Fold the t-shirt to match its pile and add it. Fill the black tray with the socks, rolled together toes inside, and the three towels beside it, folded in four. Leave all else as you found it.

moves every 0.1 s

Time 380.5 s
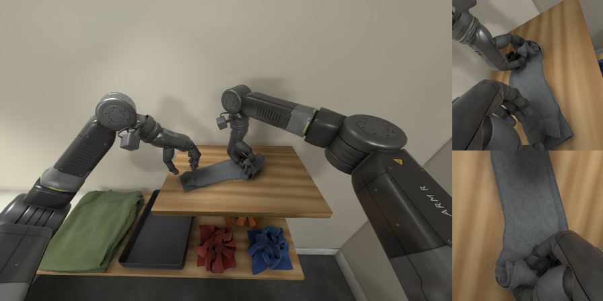C535 R520586348563570466439572533012t516530624i521557625m504557626r487551622l472553609e566541311 L467578335502600501409502459036t515479624i521427625m504428626r487427621l472425609e394578294 E500535

hold
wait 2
Rm500499500
hold
R501500499
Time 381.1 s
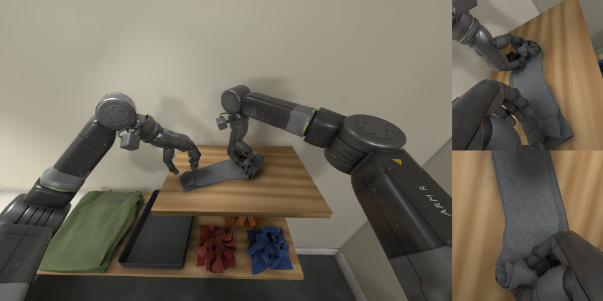C535 R520586348563569466439572533012t516530624i521557625m504557626r487551622l472553609e565541311 L467578335502600501409502459036t515479624i521427625m504428626r487427621l472425609e393578294 E500535

Rl501499500
hold
hold
R500499499500498500500
R499498500500495500500
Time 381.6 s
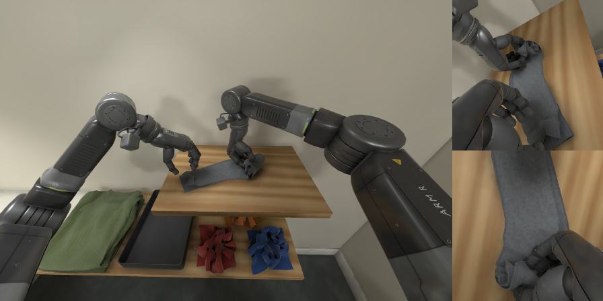C535 R520586348564569467438572532012t516530624i521557625m504557626r487551622l473552609e565542311 L467578335502600501409502459036t515479624i521427625m504428626r487427621l472425609e393578294 E500535

R497498500500492500500
R496497501500490500500
R495497501500489500500
R495498501500488500500
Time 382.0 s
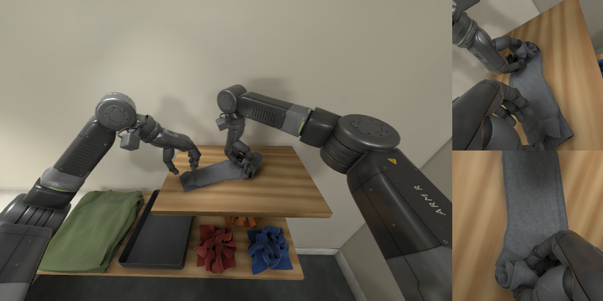C535 R518586349568569475435572524012t516530624i521557625m504557626r487551622l473552609e563541311 L467578335502600501409502459036t515479624i521427625m504428626r487427621l472425609e393578294 E500535

R495498500500488501500
R496499499500488501500
R496499499501489500500
R496499499501489500500
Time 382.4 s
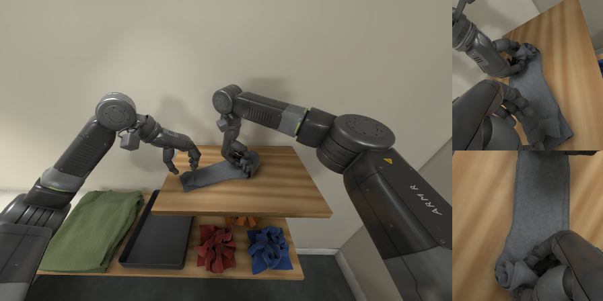C535 R516586350570570486432572513012t516530624i521557625m504557626r487551622l473552609e561541311 L467578336502600501409502459036t515479624i521427625m504428626r487427621l472425609e393578294 E500535

R496499499500489500500
R497499499500488500500
R497500499500488500500
R497500498500489500500e497497500
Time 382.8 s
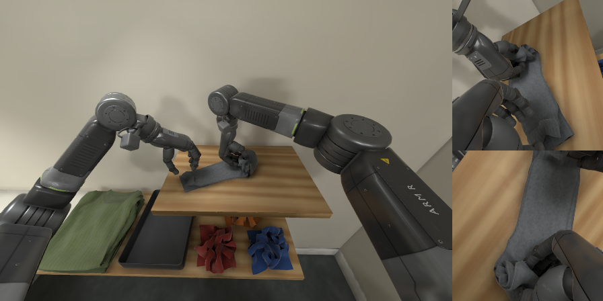C535 R514586351572570498430572502012t516530624i521557625m504557626r487551622l473552609e560542312 L467578336502600501409502459036t515479624i521427625m504428626r487427621l472425609e394578294 E500535

R497500498500489500500
R497500498500489500500
R497500498500490500500
R498500498500491500500
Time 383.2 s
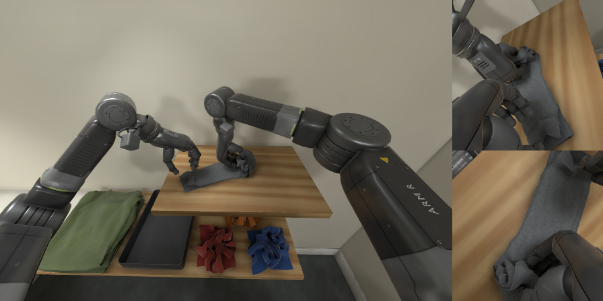C535 R512586351572569507431572493012t516530624i521557625m504557626r487551622l473552609e559541312 L467578336502600501409502459036t515479624i521427625m504428626r487427621l472425609e394578294 E500535

R499500499500493501500
R500500499500495501500
hold
hold
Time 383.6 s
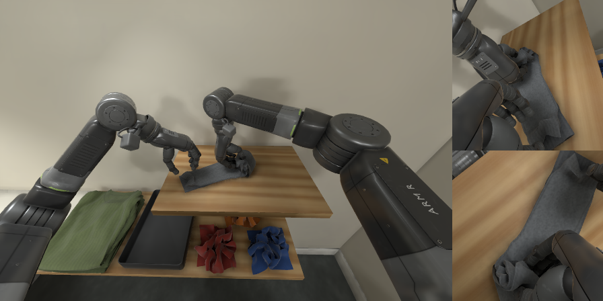C535 R511586351570570514431572487012t516530624i521557625m504557626r487551622l473552609e559541312 L467578336502600501409502459036t515479624i521427625m504428626r487427621l472425609e394578294 E500535

hold
hold
R502499498
hold
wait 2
